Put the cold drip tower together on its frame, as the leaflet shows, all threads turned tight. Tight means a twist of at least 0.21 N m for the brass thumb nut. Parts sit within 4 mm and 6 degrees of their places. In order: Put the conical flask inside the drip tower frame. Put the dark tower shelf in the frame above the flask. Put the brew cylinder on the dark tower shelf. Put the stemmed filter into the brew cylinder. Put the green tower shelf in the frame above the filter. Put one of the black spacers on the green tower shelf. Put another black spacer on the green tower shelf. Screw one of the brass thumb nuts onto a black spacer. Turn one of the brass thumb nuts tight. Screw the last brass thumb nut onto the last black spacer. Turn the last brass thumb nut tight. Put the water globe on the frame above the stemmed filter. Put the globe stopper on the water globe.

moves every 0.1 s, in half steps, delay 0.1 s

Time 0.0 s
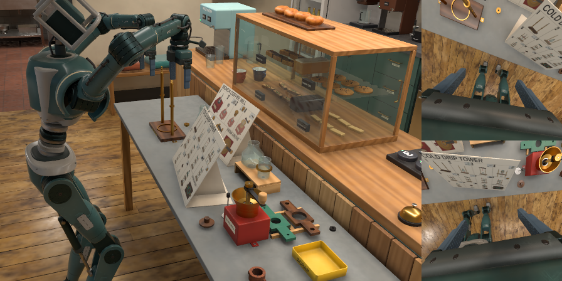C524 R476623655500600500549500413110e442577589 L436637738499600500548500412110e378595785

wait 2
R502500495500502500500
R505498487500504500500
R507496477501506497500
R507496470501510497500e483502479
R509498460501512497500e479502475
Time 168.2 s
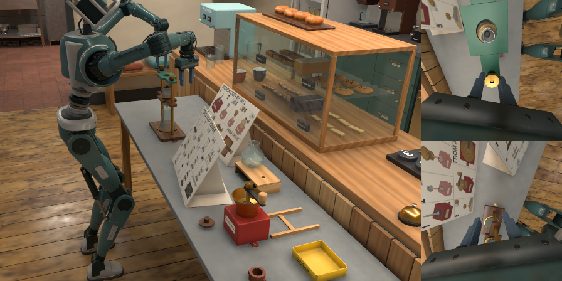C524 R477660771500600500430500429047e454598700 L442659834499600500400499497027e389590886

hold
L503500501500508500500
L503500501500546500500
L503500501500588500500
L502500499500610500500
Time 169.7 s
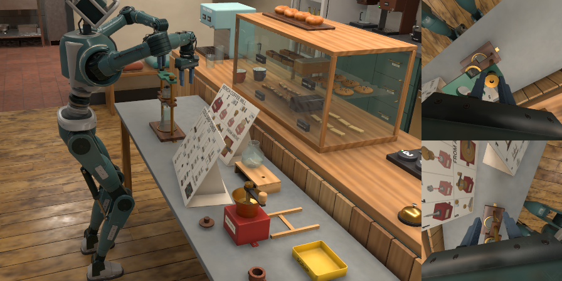C524 R477660771500600500430500429047e454598700 L441659834499600500560501580027e393604891

L501500497500616500500e505516502
L501500497500616500500
L501500497500616500500
L501502497500616500500
L501502497500616500500e505516502
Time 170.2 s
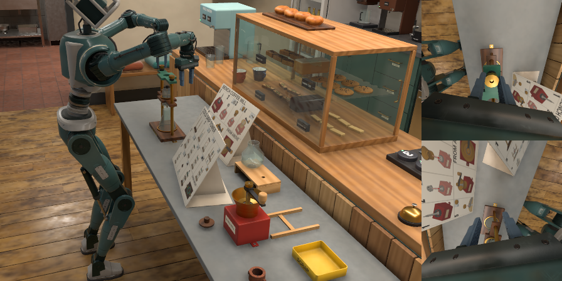C524 R477660772500600500430500429047e454598700 L442659834499600499599500489027e394609892

L501502497500614500500
L501502497500616500500
L501502497500616500500
L501502497500616500500
L501502497500614500500e503510501
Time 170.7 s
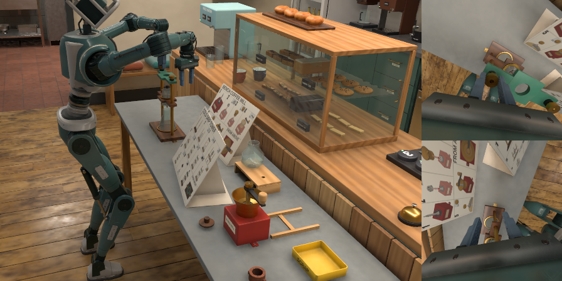C524 R477660771500600500430500429047e454598700 L442659834499600499542500409027e395614893

L499502498500614500500
L499502498500616500500
L499502498500608500500
L499502498500570500500
hold
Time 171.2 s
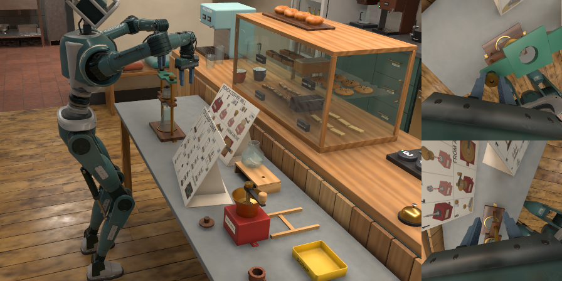C524 R477660771500600500430500429047e454598700 L442659834499600500449499414027e396617893

hold
L499502498500500500500
L499502498500500500511
hold
L500500500
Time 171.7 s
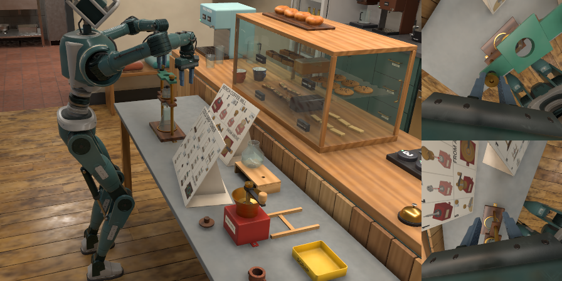C524 R477660771500600500430500429047e454598700 L442659834499600500444499417037e396617893

hold
L501498502500492500500
L500500500500456500500
L500500500500416500500e497486499
L500500500500396500500
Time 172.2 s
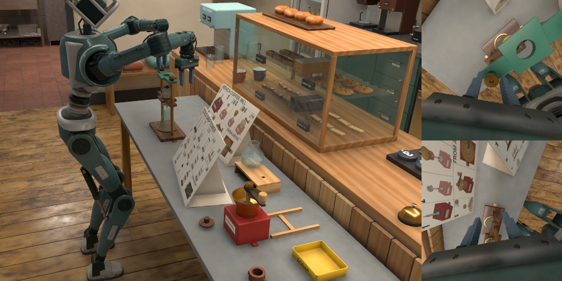C524 R477660771500600500430500429047e454598700 L442659834499600500463499407038e396616893

L500500500500392500500
L500500500500390500500
L500500500500390500500e495480498
L500500500500390500500
L500498500500392500500
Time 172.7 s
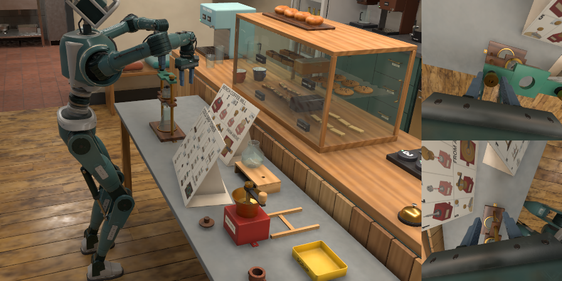C524 R477660771499600500430500429047e454598700 L442659834499600500556500417038e395612892

L500500500500392500500
L502500499499390498500e495482498
L500500500499390498500
L500498500500390500500
L500500500500392500500
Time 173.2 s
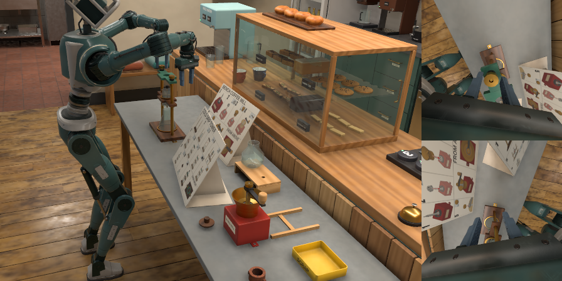C524 R477660771500600500430500429047e454598700 L442659834500600499600500500038e394608892

L500500500500390500500e494478496
L500500500500392500500
L500500500500390500500
L500500500500392500500
L500500500500390500500e493476495
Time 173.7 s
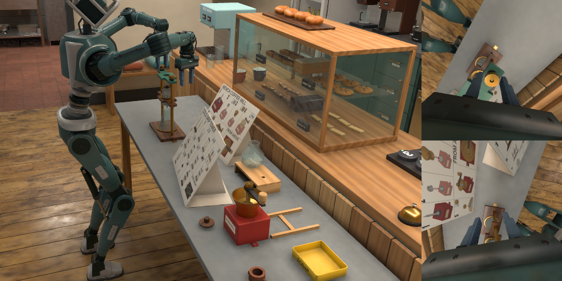C524 R477660771500600500430500429047e454598700 L442659834499600500555501583038e393603891

L500500500500390500500
L500500500500392500500
L500500500500390500500
L500498500502390499500e491474491
L500500500500392500500
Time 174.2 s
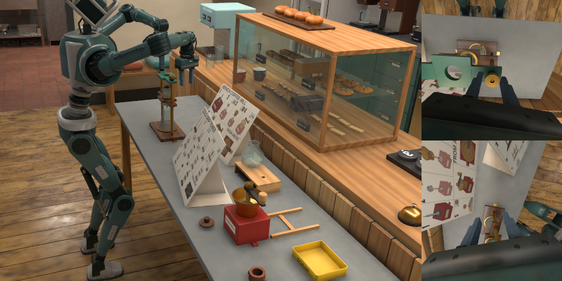C524 R477660771500600500430500429047e454598700 L442659834499600500462500592038e391597889

L500500500499392498500
L501500502500392500500
L500500500500390500500e493470486
L500498500500390500500
L500498500500398500500
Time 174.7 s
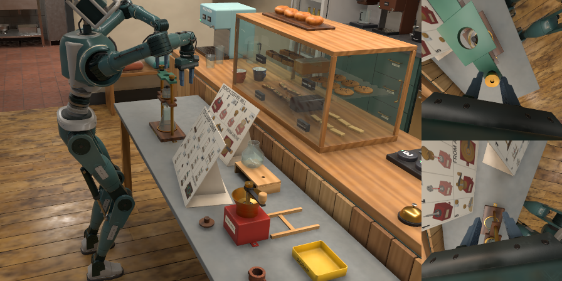C524 R477660771500600500430500429047e454598700 L442659834500600500402500519038e389591886

L500500500500434500500
hold
hold
L500500500500502500479
hold
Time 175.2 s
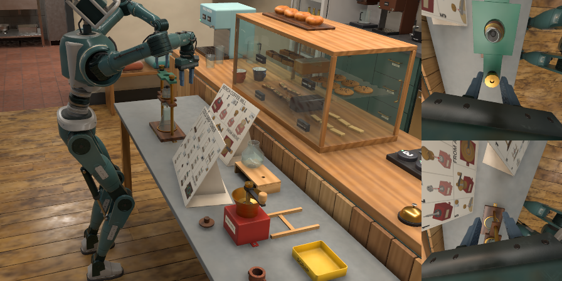C524 R477660771500600500430500429047e454598700 L442659834499600500402499480037e389589885

L500500500500500500500
hold
L501500502500508500500
L502500499500544500500
L502500499500584500500
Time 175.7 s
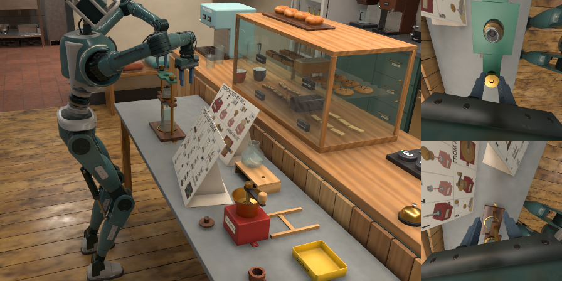C524 R477660771500600500430500429047e454598700 L442659834499600500401499486027e389590886

L502500499500608500500
L502500499500614500500e506524513
L503500501500614500500
L502500499500612500500
L502500499500612500500
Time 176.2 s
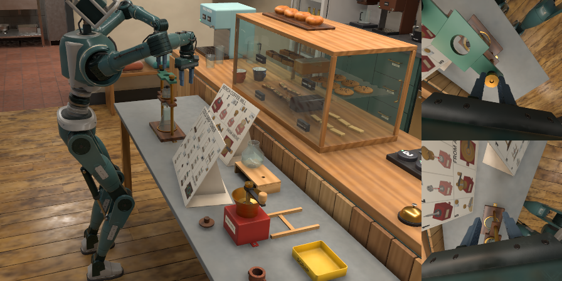C524 R477660771500600500430500429047e454598700 L441659834500600500431500573027e391596889

L502500499500612500500
L502500499500614500500e505518506
L502500499500614500500
L502500499500614500500
L502500499500612500500
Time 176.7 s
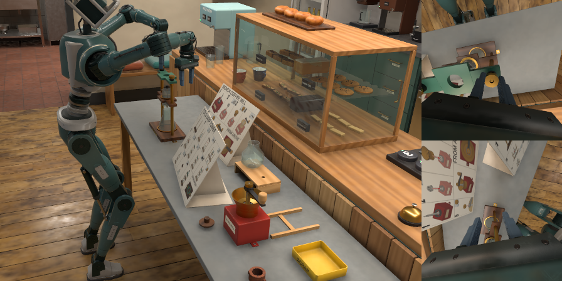C524 R477660771500600500430500429047e454598700 L441659834500600500525501597027e392602891

L502500499500612500500
L502500499500614500500e507516501
L501500497500614500500
L501500497500612500500
L501500497500612500500
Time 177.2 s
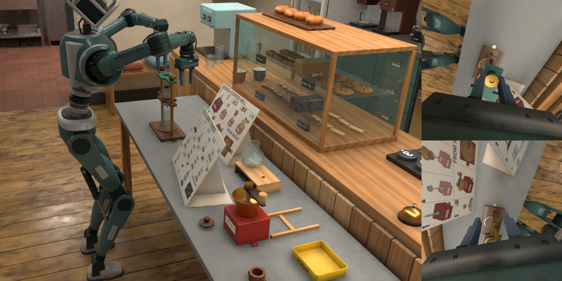C524 R477660772500600500430500429047e454598700 L442659834500600499595501531027e393607892

L501500497500612500500
L501500497500614500500e506514499
L501502497500614500500
L501502497500612500500
L501502497500612500500
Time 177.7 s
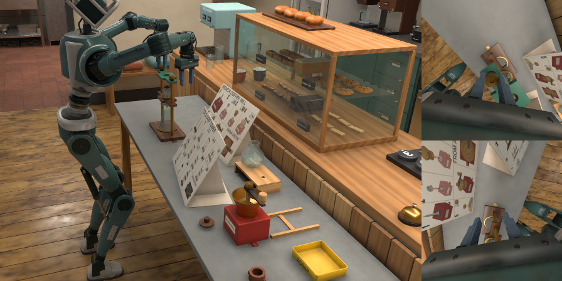C524 R477660771500600500430500429047e454598700 L442659834499600499577500436027e395612893

L501502497500612500500
L501502497500614500500e503510501
L499502498500614500500
L499502498500612500500
L499502498500612500500
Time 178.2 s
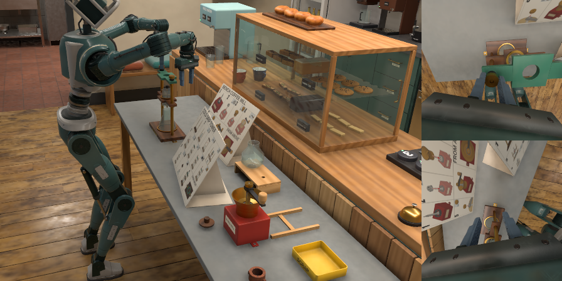C524 R477660771500600500430500429047e454598700 L442659834499600500487499401027e396616893

L499502498500606500500
L499502498500568500500
hold
L499502498500504500500
hold
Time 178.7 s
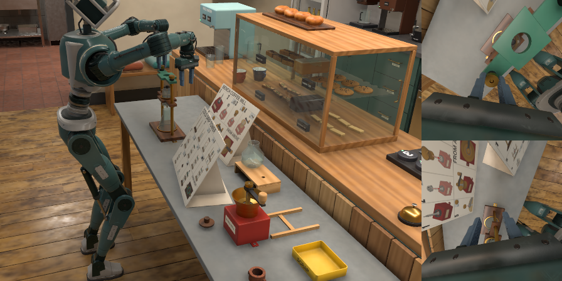C524 R477660771500600500430500429047e454598700 L442659834499600500433499426027e397618893

L499502498500500500511
hold
L500500500
hold
L501500502500492500500
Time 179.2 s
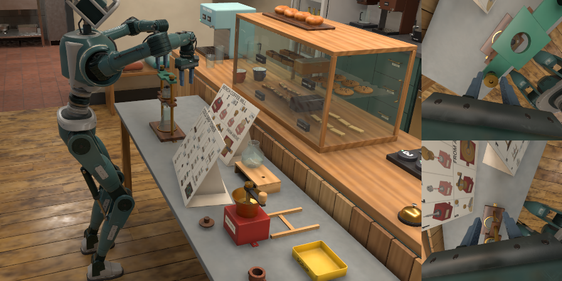C524 R477660771500600500430500429047e454598700 L442659834499600500433499426038e397618893

L500500500500456500500e497488499
L500500500500416500500
L500498500500396500500
L500500500500392500500
L500500500500390500500
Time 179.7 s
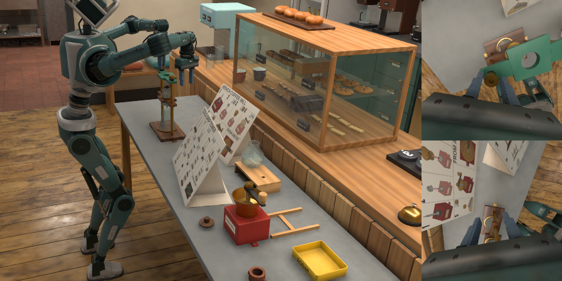C524 R477660771500600500430500429047e454598700 L442659834499600500495500400038e396615893

L500500500500390500500e494482501
L500500500500392500500
L500500500500392500500
L500500500500390500500
L500500500500390500500e495480498
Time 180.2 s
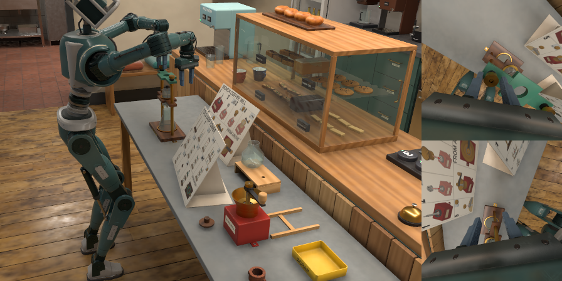C524 R477660771500600500430500429047e454598700 L442659834499600499580501440038e395612892

L500500500500390500500
L500498500502390499500
L500500500500390500500
L500500500499390498500e494480496
L501500502499392498500
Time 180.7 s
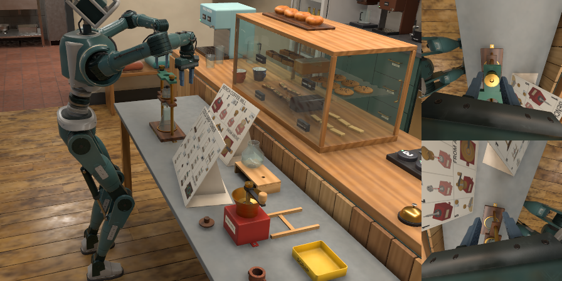C524 R477660771500600500430500429047e454598700 L442659834499600499594501534038e394607892

L500498500500392500500
L500500500500390500500
L502500499500392500500e495478494
L500500500500392500500
L500498500500390500500
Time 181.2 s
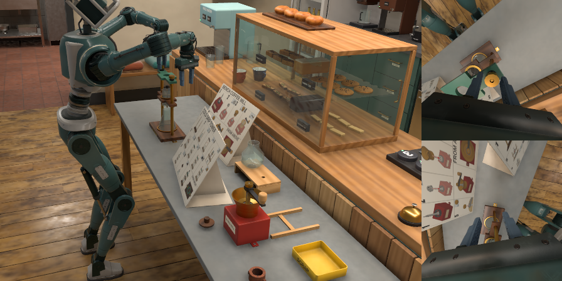C524 R477660771500600500430500429047e454598700 L442659834500600500524501597038e392602891

L500500500500390500500
L500500500500392500500e494474492
L500500500500390500500
L500500500500390500500
L500500500500390500500
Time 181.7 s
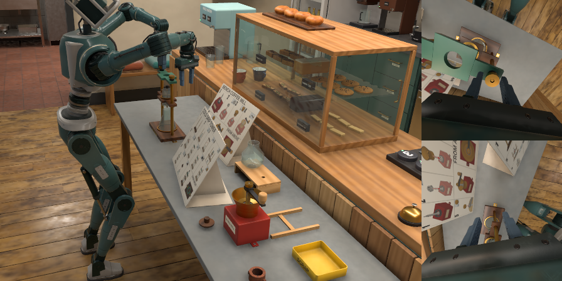C524 R477660771500600500430500429047e454598700 L442659834499600500432500574038e391596889

L501500502500392500500
L500500500500392500500e491470486
L500500500500398500500
L500498500500434500500
L500500500500474500500
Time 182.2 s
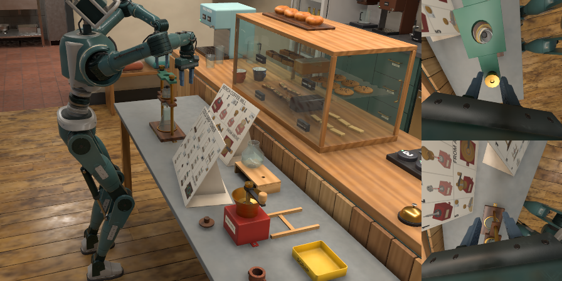C524 R477660771500600500430500429047e454598700 L442659834499600500400499497038e389590886

hold
L500500500500500500479
hold
hold
hold
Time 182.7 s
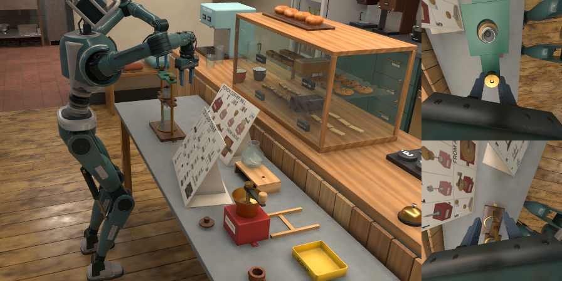C524 R477660771500600500430500429047e454598700 L442659834499600500400499495027e389590886

L503500501500508500500
L502500499500544500500
L502500499500584500500
L502500499500606500500
L502500499500610500500
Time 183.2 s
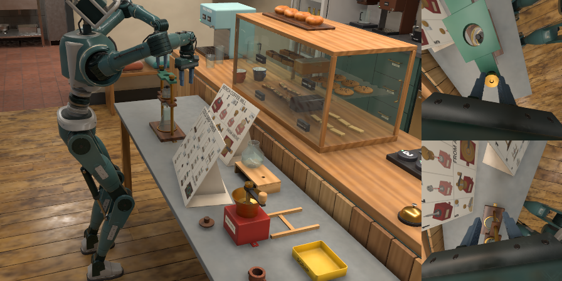C524 R477660771500600500430500429047e454598700 L441659834499600500409499542027e390594888

L502500499500610500500
L502500499500612500500e504520509
L502500499500612500500
L502500499500610500500
L502500499500610500500
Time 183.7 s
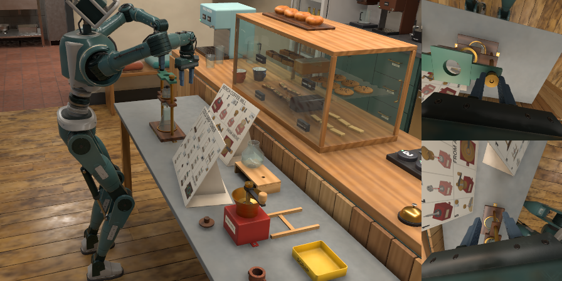C524 R477660771500600500430500429047e454598700 L441659834500600500485500599027e391600890

L502500499500610500500
L502500499500612500500e506518504
L502500499500612500500
L502502499500610500500
L502500499500610500500
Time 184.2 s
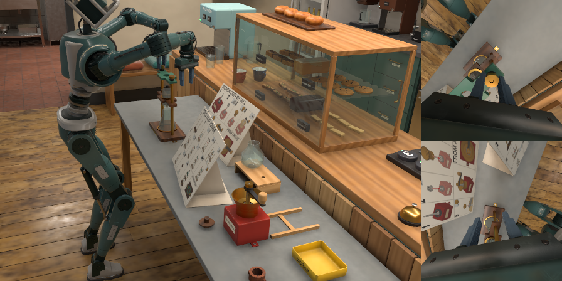C524 R477660771500600500430500429047e454598700 L441659834500600500574501568027e393605892

L501502497500612500500
L501502497500612500500e504514503
L501502497500612500500
L501502497500610500500
L501502497500610500500
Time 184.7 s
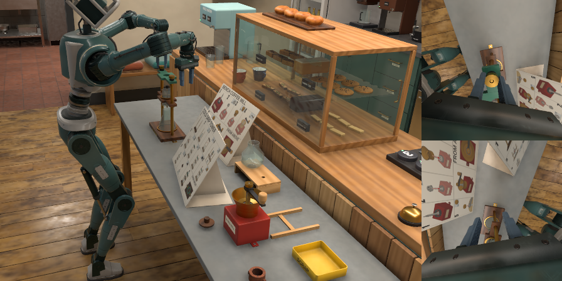C524 R477660771500600500430500429047e454598700 L442659834499600499597500476027e394610893

L501502497500610500500
L501502497500612500500e504512500
L501502497500612500500
L501502497500610500500
L501502497500610500500
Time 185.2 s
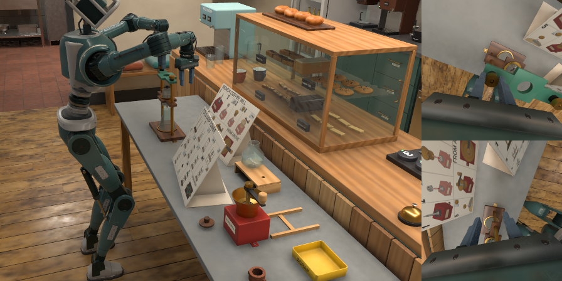C524 R477660771500600500430500429047e454598700 L442659834499600499534500406027e395614893

L499502498500612500500
L499502498500610500500
L499502498500610500500e504508498
L499502498500602500500
L499502498500568500500
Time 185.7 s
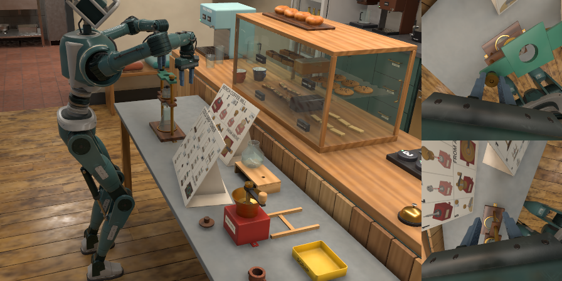C524 R477660771500600500430500429047e454598700 L442659834499600500442499419027e396617893

hold
hold
hold
L499502498500500500511
hold
hold
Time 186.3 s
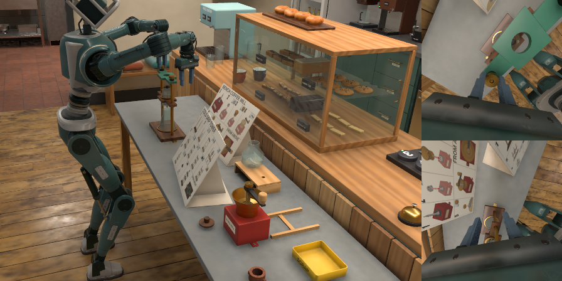C524 R477660771500600500430500429047e454598700 L442659834499600500433499426033e396618893

hold
L501500502500476500500
L501500502500436500500
L500498500500404500500
L500498500500392500500e496482500
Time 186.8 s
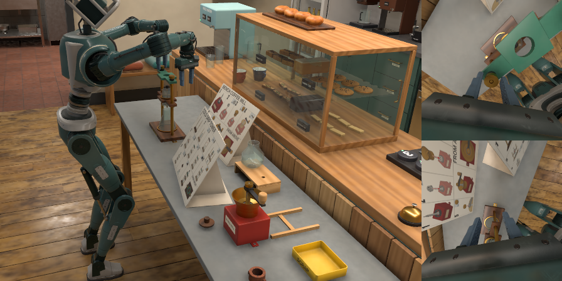C524 R477660771500600500430500429047e454598700 L442660834499600500457499410038e396617893

L500500500500390500500
L500500500500390500500
L500500500500392500500
L500500500500390500500e494484501
L500500500500390500500
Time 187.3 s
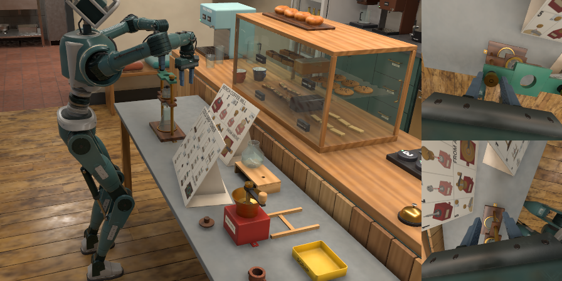C524 R477660771500600500430500429047e454598700 L442659834499600500551500414038e395613893

L500498500500392500500
L502500499500392500500
L502500499500390500500e495480498
L500500500500390500500
L500500500499392498500
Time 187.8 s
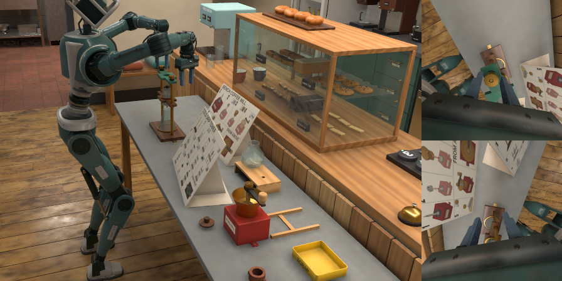C524 R477660771500600500430500429047e454598700 L442659834499600499600501495038e394608892

L500500500500390500500
L501500502500390500500e494478496
L500500500500390500500
L498500501500392500500
L500500500500392500500
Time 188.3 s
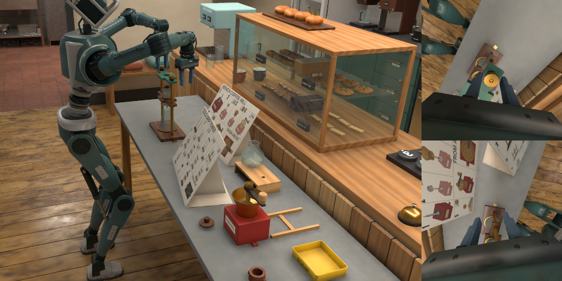C524 R477660771500600500430500429047e454598700 L442659834499600499559501581038e393604891

L500500500500392500500e495480494
L500498500500390500500
L500498500500390500500
L500500500500390500500e495474489
L500500500500392500500
